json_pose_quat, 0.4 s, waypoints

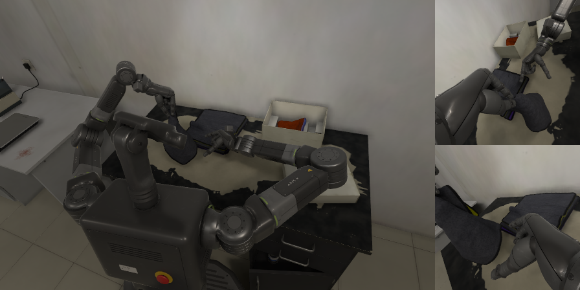R 511 -9 127, -18 86 -47, 98 20 0, 71, tips 15 -12 123, 15 104 124, 6 44 74, -10 40 66, -21 39 59. L 518 125 286, -11 -9 -99, -60 80 0, 0, tips 17 -37 126, 18 -53 126, 7 -45 63, -10 -43 56, -22 -42 51. Base. Camera -209 -303 870, 68 23 -70, 22 -97 -10
{"right": {"position": [0.511, -0.009, 0.127], "rotation": [0.399, -0.543, -0.664, -0.323], "gripper": 0.071, "thumb": [0.015, -0.012, 0.123], "index": [0.015, 0.104, 0.124], "middle": [0.006, 0.044, 0.074], "ring": [-0.010, 0.040, 0.066], "little": [-0.021, 0.039, 0.059]}, "left": {"position": [0.518, 0.125, 0.286], "rotation": [0.068, 0.314, -0.947, 0.024], "gripper": 0.000, "thumb": [0.017, -0.037, 0.126], "index": [0.018, -0.053, 0.126], "middle": [0.007, -0.045, 0.063], "ring": [-0.010, -0.043, 0.056], "little": [-0.022, -0.042, 0.051]}, "base": [0.000, 0.000, 0.000]}

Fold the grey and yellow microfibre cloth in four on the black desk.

{"right": {"gripper": 0.072, "index": [0.015, 0.106, 0.123], "middle": [0.006, 0.044, 0.073], "ring": [-0.010, 0.040, 0.065]}, "left": {"thumb": [0.016, -0.054, 0.120], "index": [0.019, -0.038, 0.120], "little": [-0.021, -0.042, 0.051]}}
